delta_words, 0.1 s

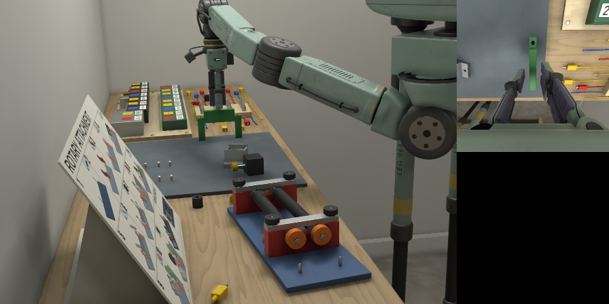R -46 364 1719, 0 100 0, -10 0 99, 30. Base. Camera 483, -1 29 96, 100 5 0

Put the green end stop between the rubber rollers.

R right 1 down 6 away 1 B500500500
